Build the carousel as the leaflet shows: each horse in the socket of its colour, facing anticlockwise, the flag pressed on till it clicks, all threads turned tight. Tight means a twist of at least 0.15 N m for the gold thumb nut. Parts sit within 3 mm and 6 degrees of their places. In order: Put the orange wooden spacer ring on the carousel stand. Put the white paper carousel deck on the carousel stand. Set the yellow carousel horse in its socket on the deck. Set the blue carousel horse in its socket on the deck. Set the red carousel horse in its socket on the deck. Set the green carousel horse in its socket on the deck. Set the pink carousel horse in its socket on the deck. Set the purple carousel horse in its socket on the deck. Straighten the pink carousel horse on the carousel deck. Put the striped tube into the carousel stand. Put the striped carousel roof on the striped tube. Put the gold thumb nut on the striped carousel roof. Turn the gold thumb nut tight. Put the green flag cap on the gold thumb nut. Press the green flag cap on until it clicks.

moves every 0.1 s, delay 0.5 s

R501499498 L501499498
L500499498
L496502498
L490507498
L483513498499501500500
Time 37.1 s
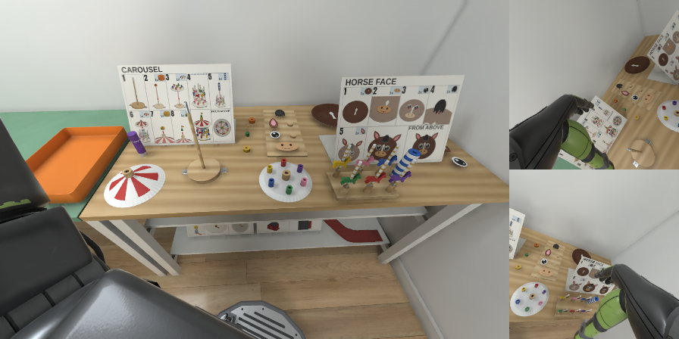C546 R553498336499600500536500593096t515488623i521606624m504606625r487607622l472604602e579491259 L462499372501600500463501407096t515512623i521394624m504394625r487393622l472396602e417502307 E521546

L477518497498501500500e479518501
L472523495e473524500
L469528493499501500500e469529497
L467532490499501500500e467533493
L465535487499501500500e466536490
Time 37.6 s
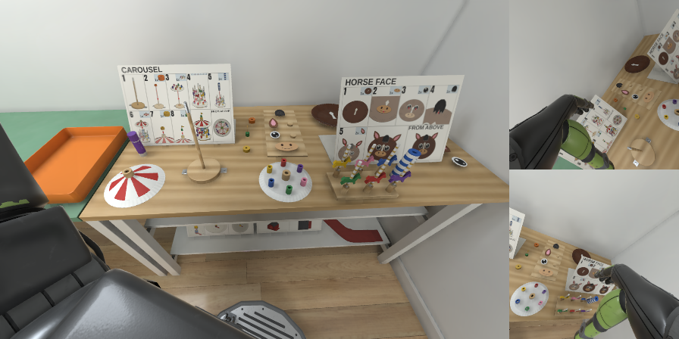C546 R553498336499600500536501593096t515488623i521606624m504606625r487607622l472604602e578491259 L458501372500600500463500407096t515512623i521394624m504394625r487393622l472396602e412505307 E521546

L465537484e467540488
L466538482e469542485
L469538480e472542481
L473536478500500500500e476541480
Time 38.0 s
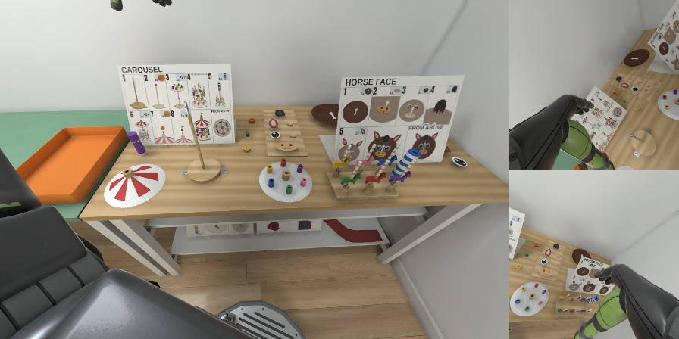C546 R553498336500600500536501593096t515488623i521606624m504606625r487607622l472604602e579491259 L446512370500600498461498408096t515512623i521394624m504394625r487393622l472396602e399517305 E521546

L476534478501499500500
L480530479
L484526480501499501500
L489521483
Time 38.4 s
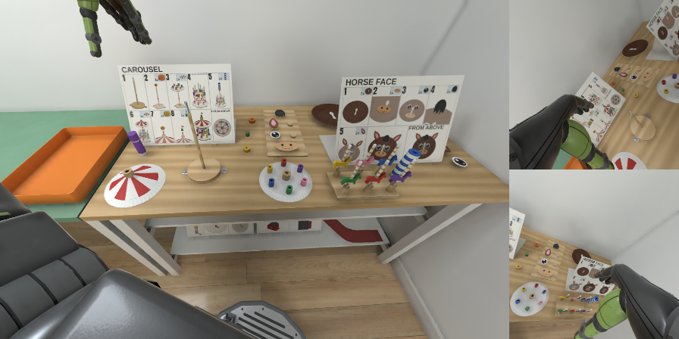C546 R553498336500600500536501593096t515488623i521606624m504606625r487607622l472604602e579491259 L430529364501600498461498408096t515512623i521394624m504394625r487393622l472396602e386535298 E521546

L492515487500499500500
L495509491
L498504495
hold
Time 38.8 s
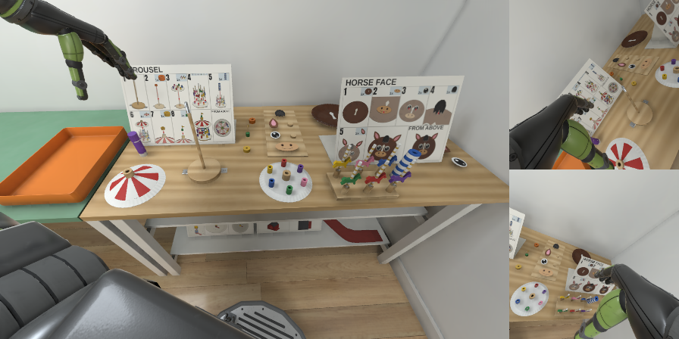C546 R553498336500600500537501593096t515488623i521606624m504606625r487607622l472604602e579491259 L420544355501600499462500407096t515512623i521394624m504394625r487393622l472396602e379551290 E521546

hold
hold
hold
hold
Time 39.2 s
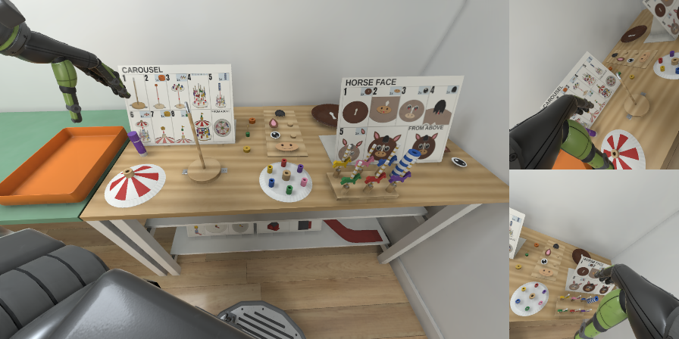C546 R553498336500600500537500593096t515488623i521606624m504606625r487607622l472604602e579491259 L417550350500600500463500407096t515512623i521394624m504394625r487393622l472396602e377557286 E521546

L502498498
hold
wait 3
R499500500501500502500
R496501502501499504500
